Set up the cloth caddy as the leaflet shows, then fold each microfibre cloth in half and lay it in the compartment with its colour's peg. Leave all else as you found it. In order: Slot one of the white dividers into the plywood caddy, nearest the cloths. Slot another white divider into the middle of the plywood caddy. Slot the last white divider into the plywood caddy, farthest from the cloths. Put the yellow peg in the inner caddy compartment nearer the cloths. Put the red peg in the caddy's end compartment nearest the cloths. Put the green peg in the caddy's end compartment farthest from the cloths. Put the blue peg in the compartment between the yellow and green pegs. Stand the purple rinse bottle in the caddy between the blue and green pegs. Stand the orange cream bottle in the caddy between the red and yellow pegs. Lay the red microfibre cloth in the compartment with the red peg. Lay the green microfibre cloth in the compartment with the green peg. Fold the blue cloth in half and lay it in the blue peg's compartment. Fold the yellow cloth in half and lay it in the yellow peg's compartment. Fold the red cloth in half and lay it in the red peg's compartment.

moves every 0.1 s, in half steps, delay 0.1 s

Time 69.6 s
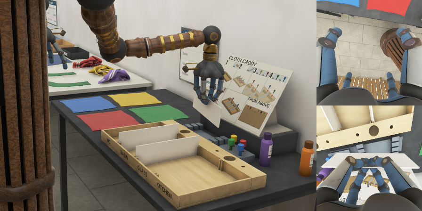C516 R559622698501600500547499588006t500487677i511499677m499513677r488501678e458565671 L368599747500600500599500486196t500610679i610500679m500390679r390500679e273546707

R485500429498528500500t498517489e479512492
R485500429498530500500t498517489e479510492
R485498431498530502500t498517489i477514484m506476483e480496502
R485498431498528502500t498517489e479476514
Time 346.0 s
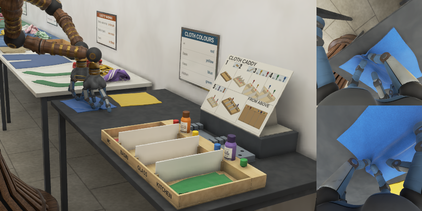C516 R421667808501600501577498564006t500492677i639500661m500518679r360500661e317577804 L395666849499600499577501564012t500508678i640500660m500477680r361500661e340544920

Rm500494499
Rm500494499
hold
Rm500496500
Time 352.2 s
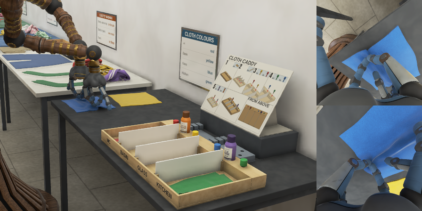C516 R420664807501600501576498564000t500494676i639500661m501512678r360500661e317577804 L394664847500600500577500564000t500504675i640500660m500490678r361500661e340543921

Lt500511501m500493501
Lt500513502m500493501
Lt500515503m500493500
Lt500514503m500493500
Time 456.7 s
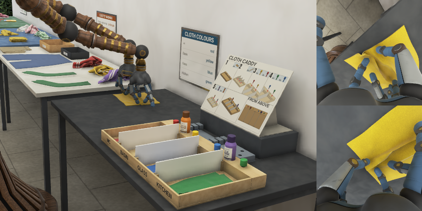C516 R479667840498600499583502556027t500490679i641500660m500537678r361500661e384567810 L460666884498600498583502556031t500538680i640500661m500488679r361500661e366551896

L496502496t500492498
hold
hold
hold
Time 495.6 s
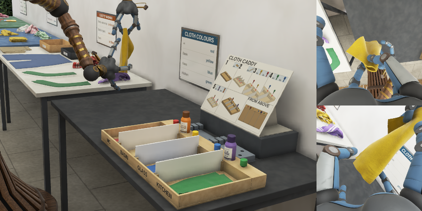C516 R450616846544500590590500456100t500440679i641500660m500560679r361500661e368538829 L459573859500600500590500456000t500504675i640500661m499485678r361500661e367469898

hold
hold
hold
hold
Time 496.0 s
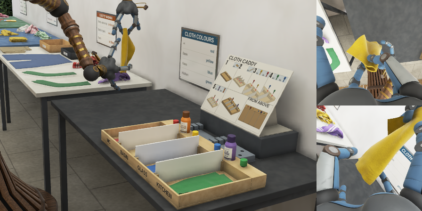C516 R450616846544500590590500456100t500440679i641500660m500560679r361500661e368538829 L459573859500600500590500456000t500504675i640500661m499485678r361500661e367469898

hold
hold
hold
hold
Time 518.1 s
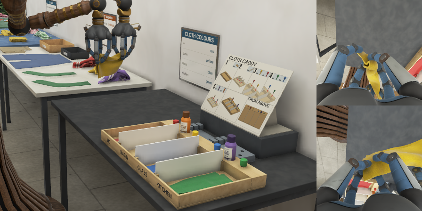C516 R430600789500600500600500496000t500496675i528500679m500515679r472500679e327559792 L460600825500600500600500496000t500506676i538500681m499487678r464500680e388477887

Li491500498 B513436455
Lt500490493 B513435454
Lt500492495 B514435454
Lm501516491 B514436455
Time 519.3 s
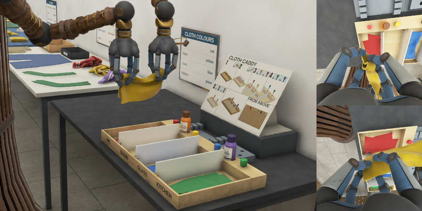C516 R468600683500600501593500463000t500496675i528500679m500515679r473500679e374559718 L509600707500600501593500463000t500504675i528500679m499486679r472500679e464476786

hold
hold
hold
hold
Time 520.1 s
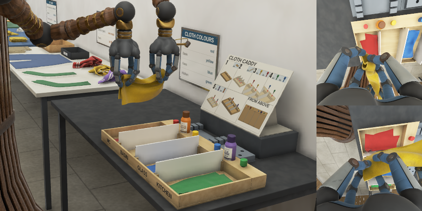C516 R469600679500600500592500461000t500496675i528500679m500515679r473500679e375559714 L510600702500600500592500461000t500504675i528500679m499486679r472500679e466477781

hold
hold
hold
hold
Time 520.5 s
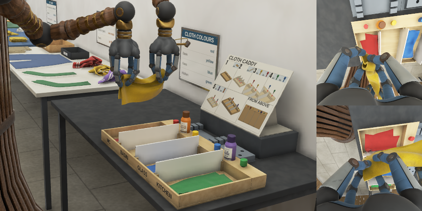C516 R469600680500600500592500462000t500496675i528500679m500515679r473500679e375559714 L510600703500600500592500461000t500504675i528500679m499486679r472500679e466477781

R498504496e504492504 L498502496
R498508496e503480510 L498508496
R500516496e501472514 L500516496
R500524496e500466516 L500524496
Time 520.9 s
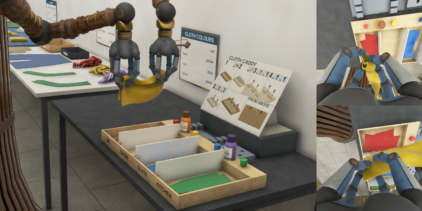C516 R469601679500600500592500461000t500496675i528500679m500515679r473500679e375557715 L510601702500600500592500461000t500504675i528500679m499486679r472500679e467477781

R499530494500502500500e500466516 L499530494
R499532494e503468514 L499534492
R499534494e503472512 L499536492
R497536494e503486506 L499536494
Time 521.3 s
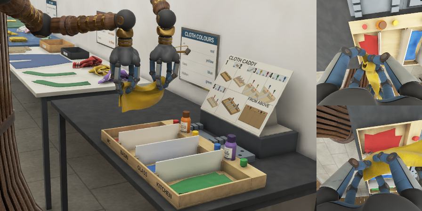C516 R470609678500600501592500461000t500496675i528500679m500515679r473500679e374550719 L510609701500600500592500461000t500504675i528500679m499486679r472500679e469482779

R497536494498502498500 L500534496
R499534494 L499534494
R499534494500502500500 L499536494
R499536494 L499536494
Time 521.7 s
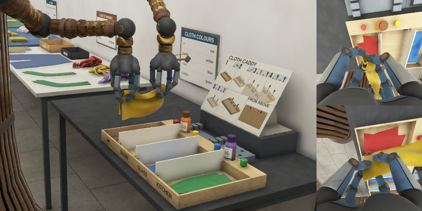C516 R470617678500600499592500460000t500496675i528500679m500515679r473500679e373550719 L511617700500600500592500461000t500504675i528500679m499486679r472500679e471488777

R499536494502502500500 L501536494500502500500
R499534494 L501534494
R499536492500502498500 L501534492
R501534490500502500500 L503534490
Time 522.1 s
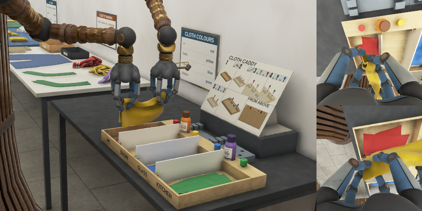C516 R470625677500600500591500458000t500496675i528500679m500515679r473500679e374554717 L511625700499600500592501461000t500504675i528500679m499486679r472500679e472494775

R504530483502502502500 L504532483502500500500
R510528477504502502500 L510526479504500502500
R513522471506500501500 L511522471506500501500
R513518469508500501500 L513518469508500501500
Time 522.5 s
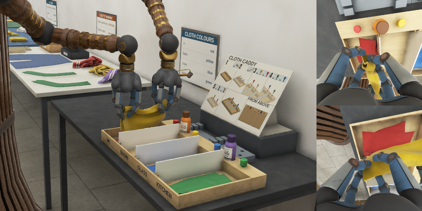C516 R472632673499600502590502457000t500496675i528500679m500515679r473500679e377558715 L513633696498600502592503461000t500504675i528500679m499486679r472500679e475500770

R513516469508500503500e549502491 L513514467508500503500
R515514468508500503500 L513516467508500503500
R515516468508500503500 L515516468508500503500
R513518467511500505500 L515516468511500505500
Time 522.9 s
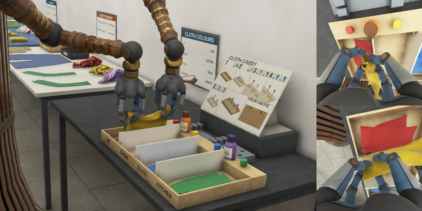C516 R476636667496600508590507458000t500496675i528500679m500515679r473500679e387559713 L517637689495600508592507461000t500504675i528500679m499486679r472500679e478505759

R515518466513500507500 L515516468513500505500
R515518468513500507500 L515518468513500505500
R513522469513500505500 L513522469511500505500
R511524471511500505500 L511524473511502505500
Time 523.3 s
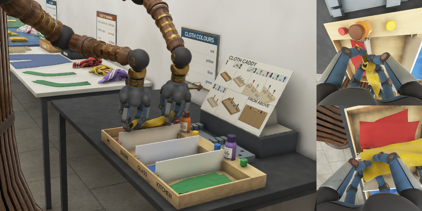C516 R479641660491598517590515459000t500496675i528500679m500515679r473500679e399561708 L521641683490598517591515462000t500504675i528500679m499486679r472500679e480512745

R510526477508500503500 L508528477509500505500
R506530483506500501500 L506530481506500501500
R505530485504500502500 L505528487506500499500
R503526490504500502500 L503524490504500500500
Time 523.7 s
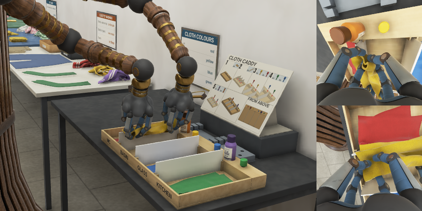C516 R482648656488597523589520460000t500496675i528500679m500515679r473500679e407564703 L523648678487597523591521463000t500504675i528500679m499486679r472500679e480520733

R501516492 L501516492502500500500
R499508494 L500510496
R498504498 L500502498
R498500500
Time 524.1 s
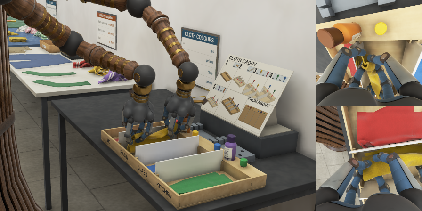C516 R482651654488596524589522460000t500496675i528500679m500515679r473500679e410566701 L524651677487596524591522464000t500504675i528500679m499486679r472500679e479525728

hold
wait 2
L498500498
R500500498
R500502496 L500502496
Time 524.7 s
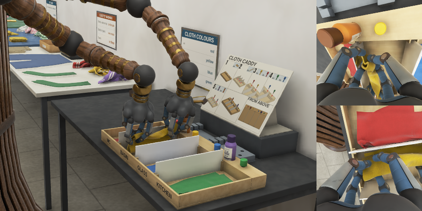C516 R482651654488596524589521460000t500496675i528500679m500515679r473500679e410566701 L524651677487596524591521463000t500504675i528500679m499486679r472500679e479525728

R501506494 L501504494498502500500
R501506492498500498500e512500495 L501506492498502498500
R501506492 L501506492498500498500
R501506492498502498500 L499504492498500498500
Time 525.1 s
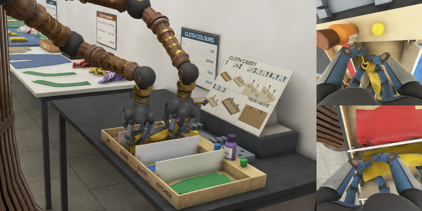C516 R483652653488596524589521460000t500496675i528500679m500515679r473500679e410566700 L524652676487596523590521462000t500504675i528500679m499486679r472500679e478526727

R503506492496502498500 L499504492496500496500
R503506494496500498500 L501506492
R501506494496498496500 L501506494496500498500
R501506492496500496500 L501504492496500498500
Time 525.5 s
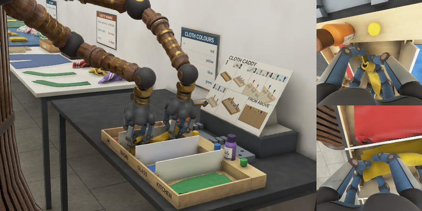C516 R484654652489597521589519459000t500496675i528500679m500515679r473500679e410567700 L525654674489597521591519462000t500504675i528500679m499486679r472500679e478527727

R501504492496500496500 L501504494496500496500
R501504492496500498500 L501504492496500496500
R503504492496500498500 L501504492496500496500
R503504492496500496500 L503504492496500496500
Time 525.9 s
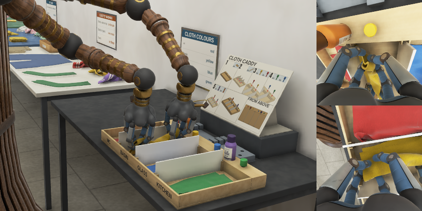C516 R485656650491598518590516459000t500496675i528500679m500515679r473500679e409568700 L526656673490598517591516462000t500504675i528500679m499486679r472500679e478528728

R503504492494500497500 L503504492494500497500
R501504492494500497500 L501504492494500497500
R501506492494500497500 L501504494494500497500
R501506490494500497500 L501504494494500497500
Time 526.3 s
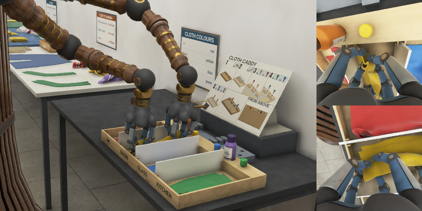C516 R486657648493599514590512458000t500496675i528500679m500515679r473500679e407570699 L527657671493599513591512461000t500504675i528500679m499486679r472500679e478529729

R501504492496500496500 L501502494496500496500
L501502494
R500500498498500498500 L500500496498500498500
hold
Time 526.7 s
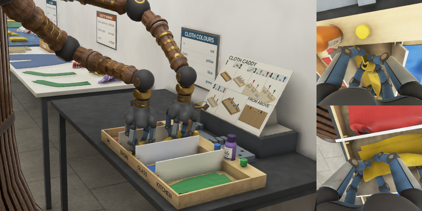C516 R487658647495599510590509458000t500496675i528500679m500515679r473500679e406571699 L528658669495599510591509461000t500504675i528500679m499486679r472500679e478529730

hold
hold
Rt500493500m500506500
hold
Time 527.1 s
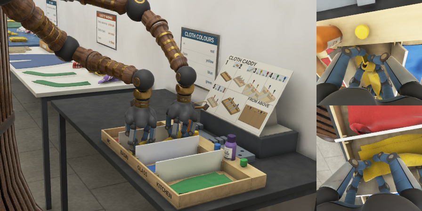C516 R487658647495599510590508458000t500496675i528500679m500515679r473500679e406571699 L528658669495599509592508461000t500504675i528500679m499486679r472500679e478529731

Rt500493500
Rt500489503m500507501
Rt500487504
Rt500487504
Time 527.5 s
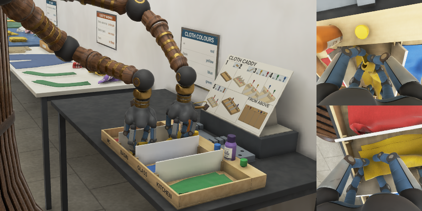C516 R487658647495599510590508458017t500486676i528500679m500522679r473500679e406571699 L528658669495599509592508461000t500504675i528500679m499486679r472500679e478529731

hold
hold
hold
Lt500508501m501493501
Lt500511501
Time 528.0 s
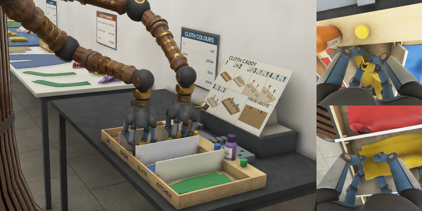C516 R487658647495599510590508458030t500475679i528500679m500525679r473500679e406571699 L528658669495599509592508461000t500505675i528500679m499486679r472500679e478529731

Lt500512502
Lt500515504m500493500
Lm500495499
hold
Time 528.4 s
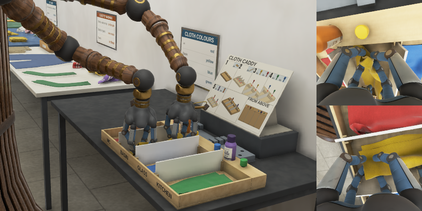C516 R487658647495599510590508458030t500475679i528500679m500525679r473500679e406571699 L528658669495599509592508461022t500520678i528500679m500478679r472500679e478529731

hold
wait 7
R498498498
R498498498498500500500 L498498498498498500500
R498496498496500498500 L498496496496498498500
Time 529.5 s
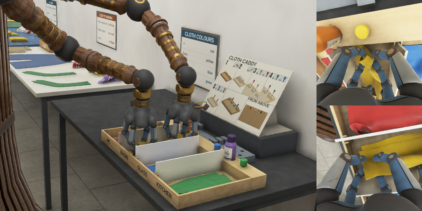C516 R487658647495599509590508458030t500475679i528500679m500525679r473500679e406571699 L528658669495599509592508461030t500525679i528500679m500475678r472500679e478529731

R498492496496500496500 L499494494491500495500
R500490496494500497500 L501492494489500493500
R500490496492500497500 L501492494487500493500
R500492496492500497500 L501492494487500493500
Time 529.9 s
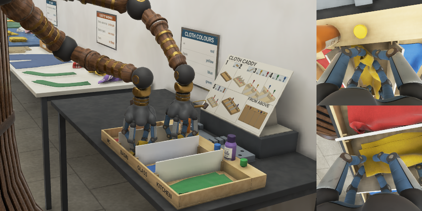C516 R487657646497600505590505457030t500475679i528500679m500525679r473500679e403571700 L529657668499600503592502461030t500525679i528500679m500475678r472500679e478528735

R500490496491500495500 L501490494489500493500
R500490496491500495500 L501490492489500493500
R499490494494500497500 L501490492489500495500
R499488494494500497500 L501490494489500495500
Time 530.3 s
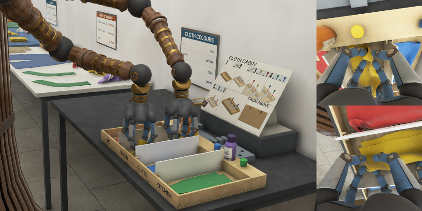C516 R488655645500600499590499457030t500475679i528500679m500525679r473500679e399572701 L529656666503600495592495461030t500525679i528500679m500475678r472500679e479526741

R502488496494500497500 L501490494491500495500
R500490496494500497500 L501490494491500495500
R500490496494500497500 L499490492492500497500
R499488494494500497500 L499488494494500497500
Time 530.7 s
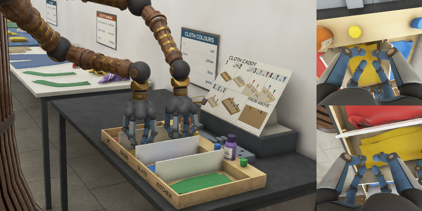C516 R488653644503600494590495457030t500475679i528500679m500525679r473500679e397572702 L530654664507599487592488461030t500525679i528500679m500475678r472500679e479525745

R499488494494500497500 L500488496496500496500
R500488496 L500488496496500496500
R500488496498500498500 L500490496496500498500
R500490496496500498500 L499490494496500498500
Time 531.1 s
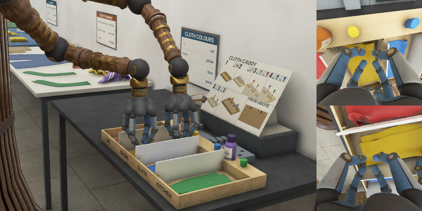C516 R489650643505599490590491458030t500475679i528500679m500525679r473500679e395573702 L531652664509598483591485462030t500525679i528500679m500475678r472500679e479523748

R498490498 L497488494
R498488498498500498500 L498488496498500498500
R500488496 L500488496
R500490496 L500488498
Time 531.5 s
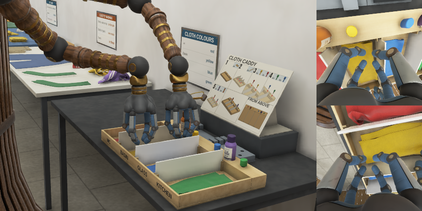C516 R489648643506599488590489458030t500475679i528500679m500525679r473500679e393573703 L531649663510598481591483462030t500525679i528500679m500475678r472500679e478522750

R498490496498500500500e508492503 L500486498
R498490496 L500486496
R498490496 L498486496
R498490496 L498488496
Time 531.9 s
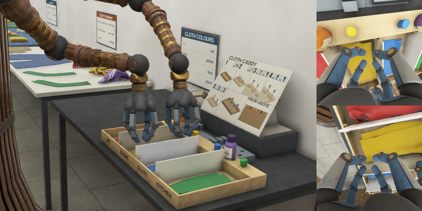C516 R489646643506599487590489458030t500475679i528500679m500525679r473500679e394571703 L532647662510598481591483462030t500525679i528500679m500475678r472500679e479520750

R500490498500500498500 L498488496
R500490498 L498488496
R498488498 L498488496
R498490498 L500488496
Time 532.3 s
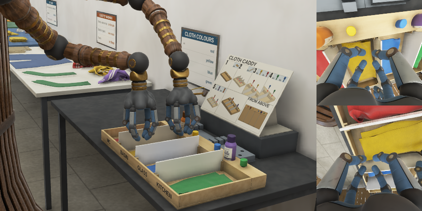C516 R489644642507599487590488458030t500475679i528500679m500525679r473500679e394571704 L532644662510598481591483462030t500525679i528500679m500475678r472500679e479519751

R498492496 L500490498
R500494496 L498492498
hold
R498498498
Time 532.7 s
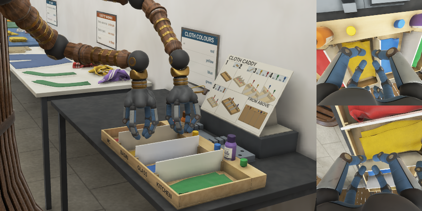C516 R489642642507599487590488458030t500475679i528500679m500525679r473500679e394570704 L532643662510598481591483462030t500525679i528500679m500475678r472500679e479518751

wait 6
R498496496 L498492498
R498492498 L498484498
R498484498 L498472500502500500500
R498476498502500502500 L496462500506500501500
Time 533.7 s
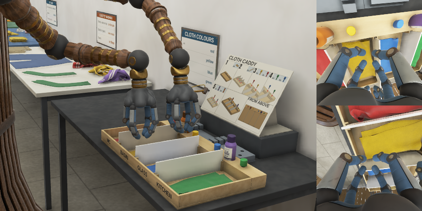C516 R489642642507599487590488458030t500475679i528500679m500525679r473500679e394570704 L532641662510598481591483462030t500525679i528500679m500475678r472500679e479517751

R498472498504500504500 L496454500508500503500
R498470498506500503500 L496448500509500505500
R500470498506500501500 L495448507509500505500
R498474498504500502500 L495448515509500505500
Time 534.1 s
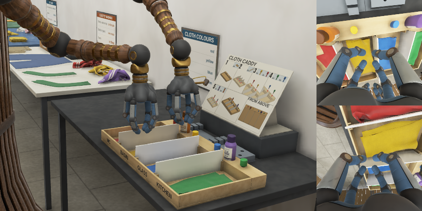C516 R489637642505599489590490458030t500475679i528500679m500525679r473500679e397567705 L532633663509598485591486462030t500525679i528500679m500475678r472500679e479510750

R498478500504500504500 L494452523507500505500
R498480500506500503500 L495454527507500505500
R498482498506500501500 L495456529508500503500
R498484498504500502500 L495454529508500503500
